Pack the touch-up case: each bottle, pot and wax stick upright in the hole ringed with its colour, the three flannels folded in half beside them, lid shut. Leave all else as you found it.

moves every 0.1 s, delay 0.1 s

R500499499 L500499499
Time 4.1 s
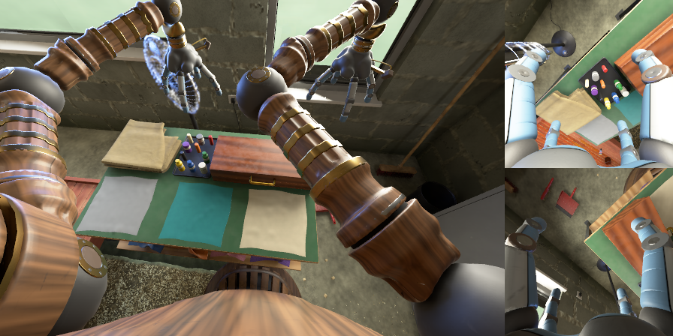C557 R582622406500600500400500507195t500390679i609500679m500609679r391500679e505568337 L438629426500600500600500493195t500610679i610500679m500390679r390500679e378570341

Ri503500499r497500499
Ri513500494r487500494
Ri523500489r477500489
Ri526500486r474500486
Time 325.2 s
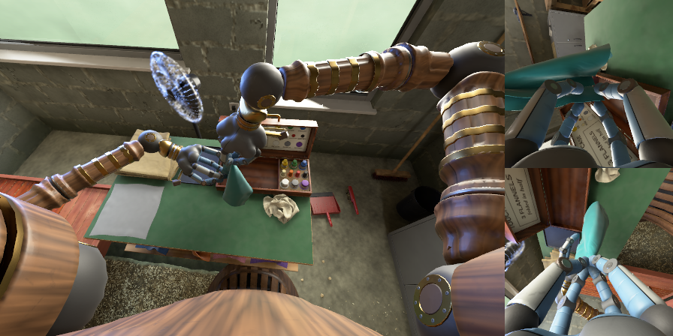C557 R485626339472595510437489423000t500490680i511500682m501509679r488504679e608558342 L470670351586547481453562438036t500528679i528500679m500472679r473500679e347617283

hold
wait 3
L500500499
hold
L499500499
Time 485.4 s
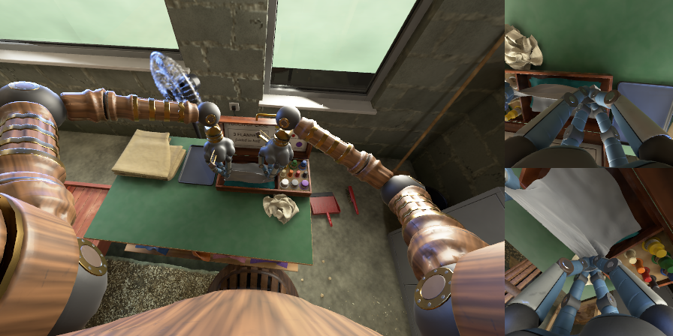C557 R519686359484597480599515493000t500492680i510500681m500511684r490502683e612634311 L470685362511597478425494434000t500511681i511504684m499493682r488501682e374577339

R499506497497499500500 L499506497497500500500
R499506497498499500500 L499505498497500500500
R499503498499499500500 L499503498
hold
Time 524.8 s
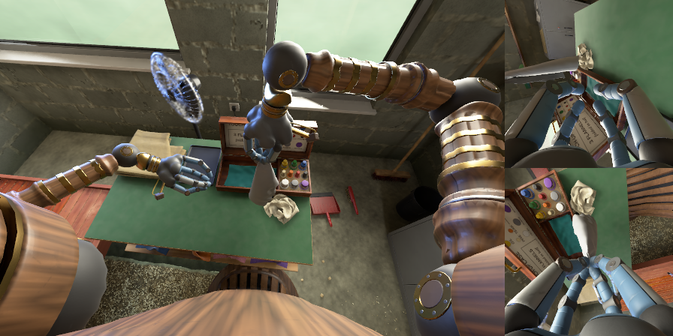C557 R507623339489599501407490464000t500490680i512502680m501510678r490503680e616574337 L453672344584554494457560432032t500526678i526500679m500474679r474500679e337605265

hold
hold
hold
hold
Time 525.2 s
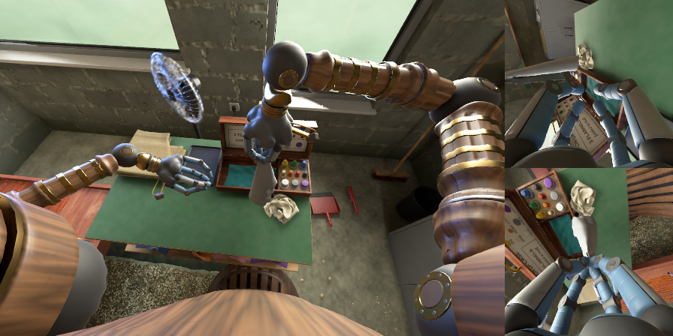C557 R507623339489599501407490464000t500490680i512502680m501510678r490503680e616574337 L453672344584554494457560432032t500526678i526500679m500474679r474500679e337605265

hold
hold
hold
hold
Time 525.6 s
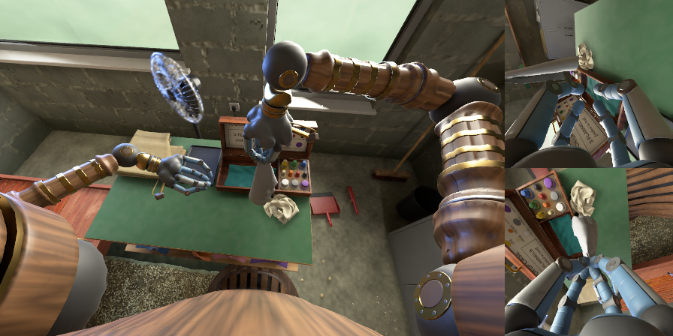C557 R507623339489599501407490464000t500490680i512502680m501510678r490503680e616574337 L453672344584554494457560432032t500526678i526500679m500474679r474500679e337605265

hold
hold
hold
hold
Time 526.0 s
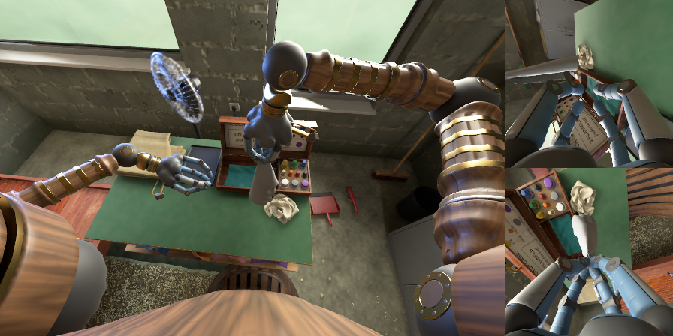C557 R507623339489599501407490464000t500490680i512502680m501510678r490503680e616574337 L453672344584554494457560432032t500526678i526500679m500474679r474500679e337605265

hold
hold
hold
hold
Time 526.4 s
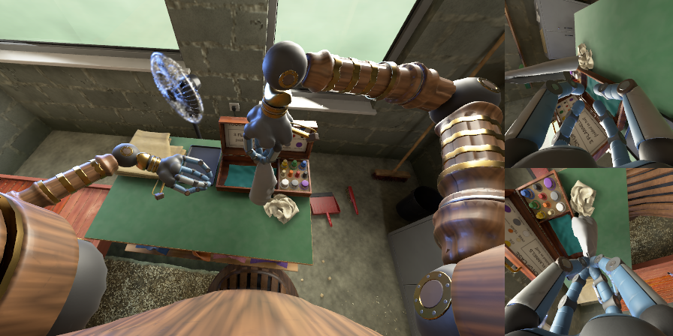C557 R507623339489599501407490464000t500490680i512502680m501510678r490503680e616574337 L453672344584554494457560432032t500526678i526500679m500474679r474500679e337605265

hold
hold
hold
hold
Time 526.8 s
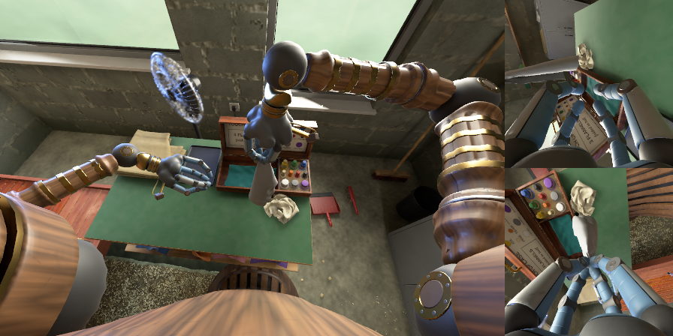C557 R507623339489599501407490464000t500490680i512502680m501510678r490503680e616574337 L453672344584554494457560432032t500526678i526500679m500474679r474500679e337605265

hold
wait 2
R501500499501493500500
R501500499502486499500
R500499499502483499500
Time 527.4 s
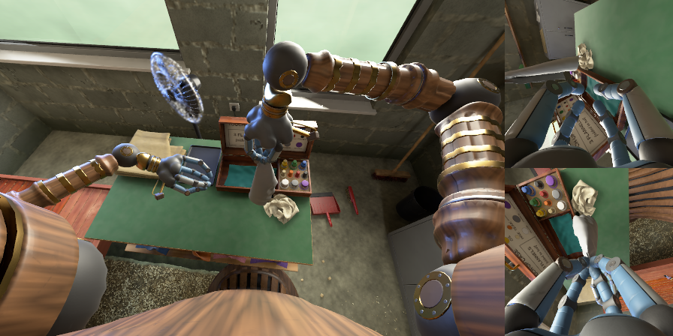C557 R508623339489599501410491458000t500490680i512502680m501510678r490503680e617574337 L453672344584554494457560432032t500526678i526500679m500474679r474500679e337605265

R500499499502480500500
R500500499502477500500
R501500499503475500500e500499500
R500499499503473500500
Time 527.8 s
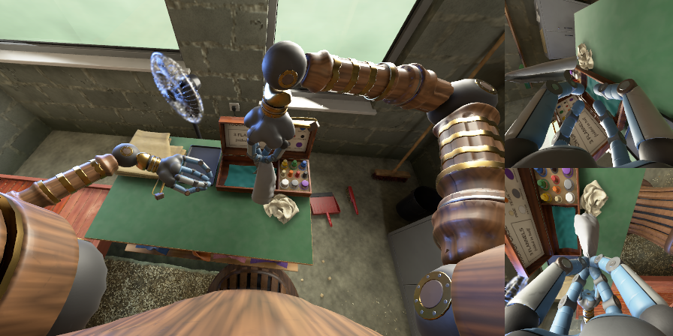C557 R507623340490599500428493431000t500490680i512502680m501510678r490503680e616574338 L453672344584554494457560432032t500526678i526500679m500474679r474500679e337605265

R500499498503471500500
R500499498503470500500
R500500498503470500500e499499500
R500500499504471500500
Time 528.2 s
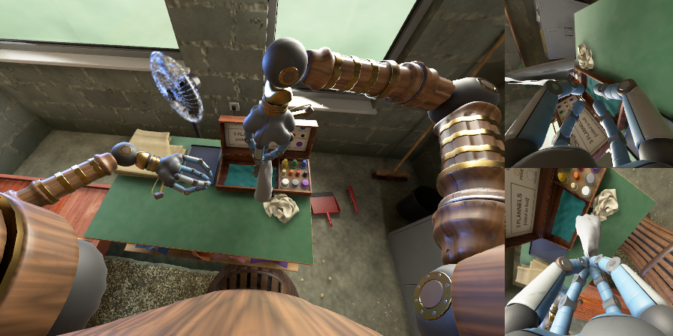C557 R507621339490599500466497406000t500490680i512502680m501510678r490503680e616574338 L453671344584554494457560432032t500526678i526500679m500474679r474500679e337605265

R501499499504471500500
R501499499503472500500
R500500499503474499500
R500500499503477499500e501498500
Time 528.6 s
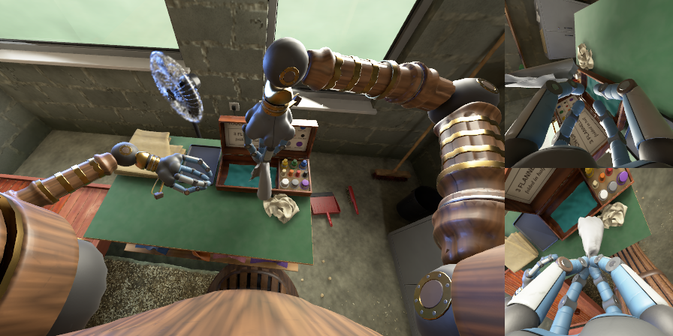C557 R507621340489599501509502400000t500490680i512502680m501510678r490503680e616574338 L453671344584554494457560432032t500526678i526500679m500474679r474500679e337605265

R500499498502479500500
R501499498502481500500
R501501499502485500500
R500500499501492500500
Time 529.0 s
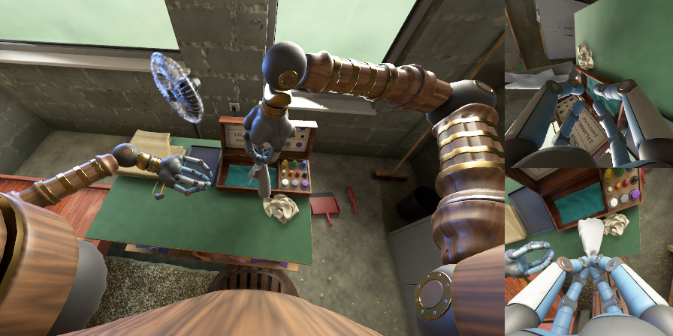C557 R508623339490599501539505408000t500490680i511502680m501510678r490503680e616575338 L453672344584554494457560432032t500526678i526500679m500474679r474500679e337606265

hold
R500499499
R500499499500500500500
hold
